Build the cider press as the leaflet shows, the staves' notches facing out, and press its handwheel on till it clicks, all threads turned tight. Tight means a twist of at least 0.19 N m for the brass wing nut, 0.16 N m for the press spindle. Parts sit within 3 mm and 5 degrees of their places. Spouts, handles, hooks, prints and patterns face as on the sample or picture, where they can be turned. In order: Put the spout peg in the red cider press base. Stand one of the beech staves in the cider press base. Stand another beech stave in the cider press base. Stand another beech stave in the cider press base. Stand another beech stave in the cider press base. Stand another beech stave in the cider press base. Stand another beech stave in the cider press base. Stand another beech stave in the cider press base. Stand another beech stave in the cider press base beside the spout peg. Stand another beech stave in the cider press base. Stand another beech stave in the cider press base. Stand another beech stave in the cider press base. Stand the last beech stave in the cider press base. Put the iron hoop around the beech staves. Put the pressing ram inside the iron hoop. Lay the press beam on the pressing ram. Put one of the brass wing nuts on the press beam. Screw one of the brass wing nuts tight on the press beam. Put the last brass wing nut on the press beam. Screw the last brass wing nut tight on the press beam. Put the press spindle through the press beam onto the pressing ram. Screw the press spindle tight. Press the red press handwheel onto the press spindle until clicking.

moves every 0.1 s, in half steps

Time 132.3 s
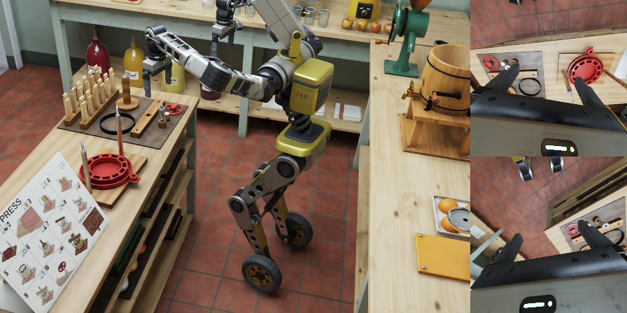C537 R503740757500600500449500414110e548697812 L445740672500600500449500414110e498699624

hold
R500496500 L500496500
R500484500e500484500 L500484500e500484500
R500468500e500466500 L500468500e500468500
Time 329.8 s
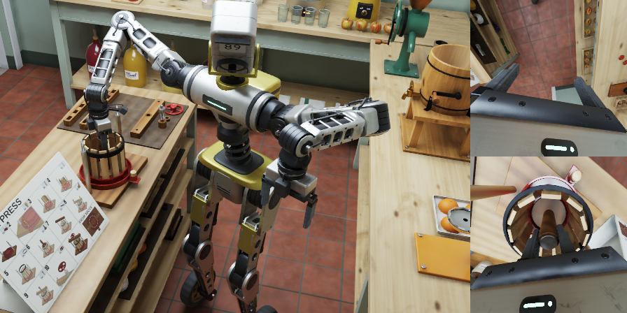C537 R399779633500600501549500413033e415689694 L545713482500600500579500439110e599671528

hold
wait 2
R500502500500500500515
hold
hold
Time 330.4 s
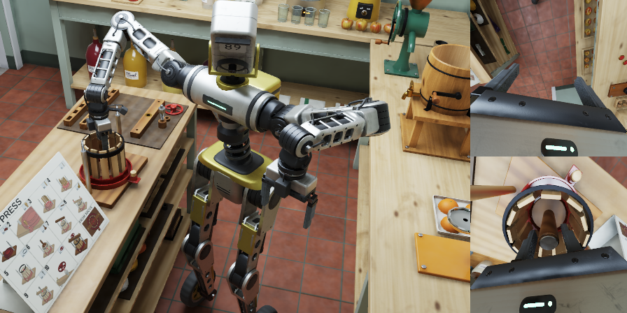C537 R399779633500600500549500413048e415689693 L545713482500600500579500439110e599671528

hold
R500494500
R500484500
R500464500
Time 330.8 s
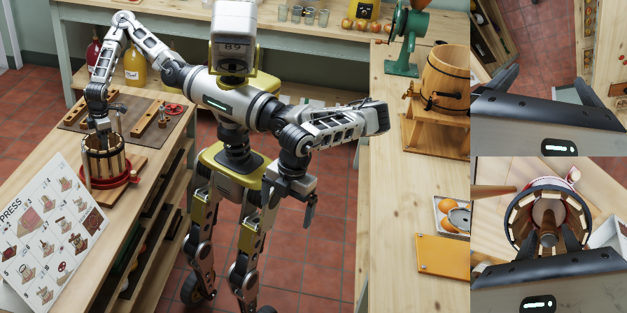C537 R399777633500600501549500413048e415688694 L545713482500600500579500439110e599671528

R500444500
R497436511500496500500
R494444528500490500500
R487460549500482500500
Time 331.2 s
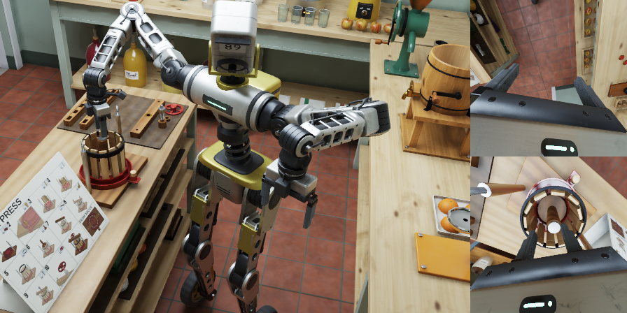C537 R398766636500600500552500414048e422681697 L545713482500600500579500439110e599671528

R480478574501476499500
R475492590500474500500
R475504596500474500500
R476510592500474500500
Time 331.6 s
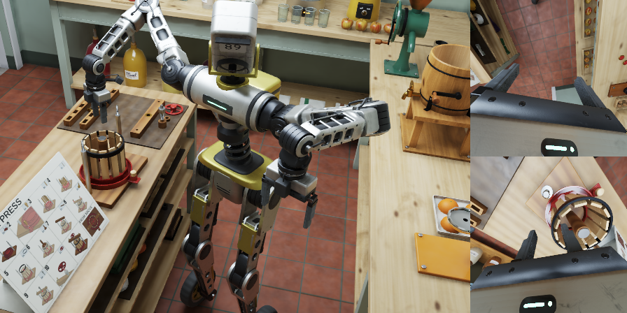C537 R393764656500600500568500427048e435674702 L546713482500600500579500439110e599671528

R477512585500476500500
R483510568501480501500
R489508545503486500500
R493504524
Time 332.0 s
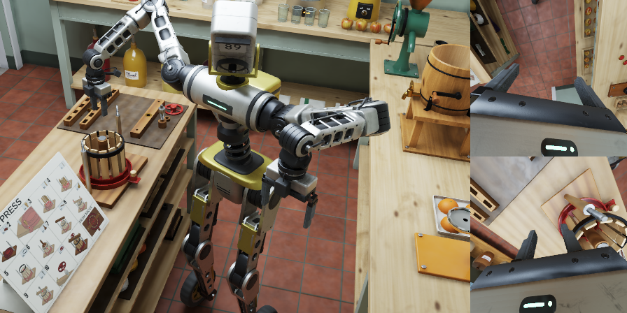C537 R390766668500600500576500435048e441674704 L546713482500600500579500439110e599671528

R497502508500498500500
hold
hold
hold
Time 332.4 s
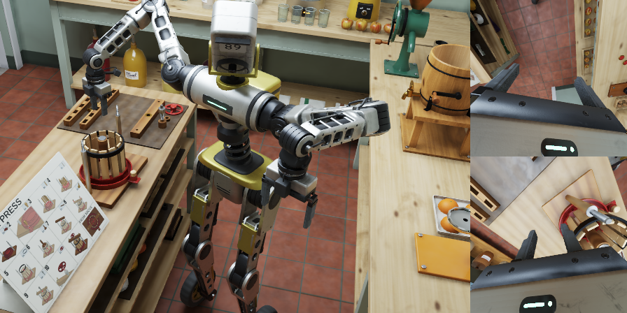C537 R389766669500600500577500436048e441674705 L545713482500600500579500439110e599671528

B500500495
B500500482
B500500464
R500500503 L497500500 B500500449
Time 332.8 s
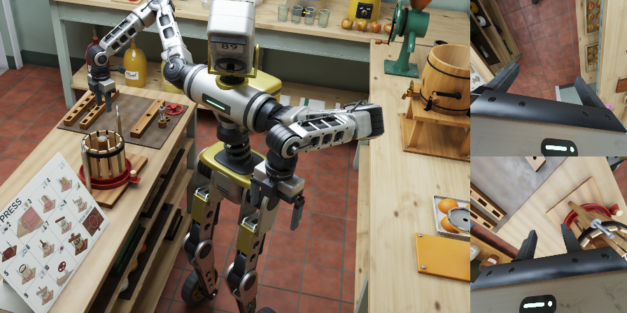C537 R394766678500600500572500431048e445674709 L535713480500600500574500433110e594671524

B500500442
B500500443
B500500451
B500500467
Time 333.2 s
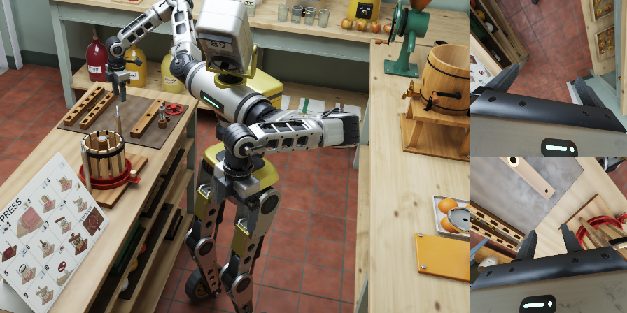C537 R404766696500600500561500421048e462674719 L515713479500600500564500423110e577671513

B500500486
R499500496 L503500500
hold
hold
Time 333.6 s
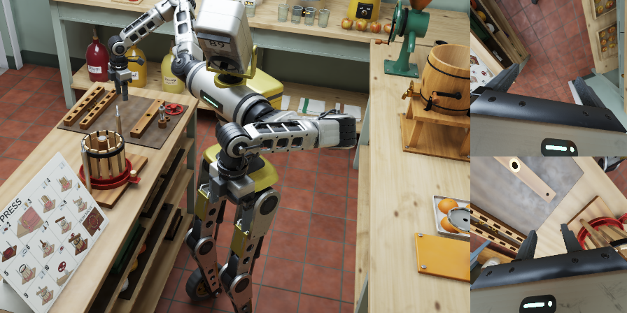C537 R405766698500600500559500419048e464674721 L512713479500600500562500422110e575671511

L500500500
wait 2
R506506511500496500507
R513512527500492500500
R523524548500484500500
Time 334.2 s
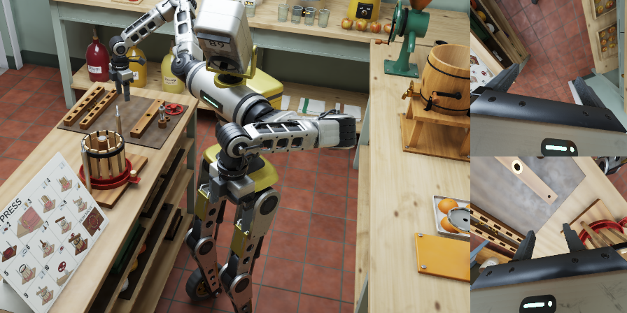C537 R407767701500600500562500421055e465674721 L512713479500600500562500422110e575671511

R532534566500476500500
R540544579500470500500
R544552583500466500500
R544558583500464500500
